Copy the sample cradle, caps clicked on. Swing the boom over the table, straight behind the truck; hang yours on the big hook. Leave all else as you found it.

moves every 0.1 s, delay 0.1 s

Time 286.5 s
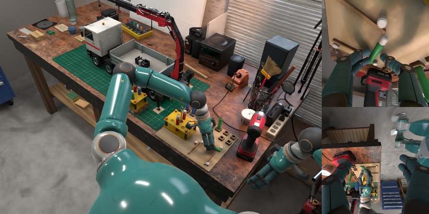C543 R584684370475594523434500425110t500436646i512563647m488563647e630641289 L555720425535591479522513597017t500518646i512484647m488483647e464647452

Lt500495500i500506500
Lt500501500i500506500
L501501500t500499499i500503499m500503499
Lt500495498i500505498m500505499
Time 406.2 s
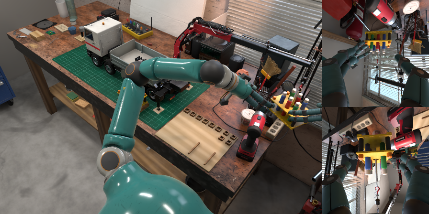C543 R631655412468562572409500459115t500433646i512565647m488565646e635664311 L582641415581556519478500597090t500554646i512447647m488447647e476638440

R507486484 L494495499e500503502
R506489489 Le501502501
R503495494 L500500500
R501498498
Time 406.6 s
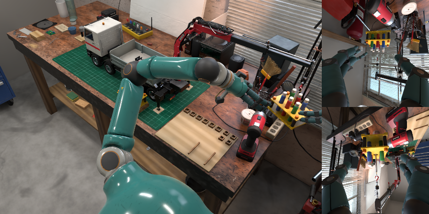C543 R634650406468562572409500459115t500433646i512565647m488565646e634662309 L580640415581556518478500597090t500554646i512447647m488447647e476638441

R500500500
hold
hold
hold
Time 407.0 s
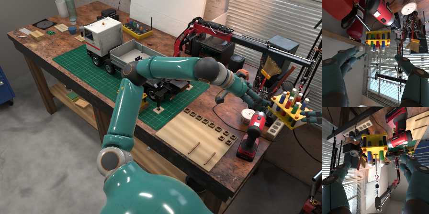C543 R634650406468562571409500459115t500433646i512565647m488565646e634662309 L580640415581556519478500597090t500554646i512447647m488447647e476638441

hold
hold
hold
hold
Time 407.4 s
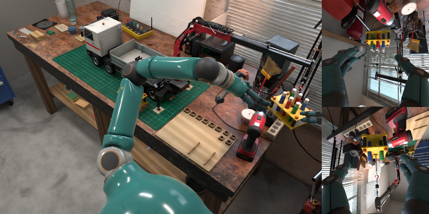C543 R634650406468562571409500459115t500433646i512565647m488565646e634662309 L580640415581556519478500597090t500554646i512447647m488447647e476638441

done
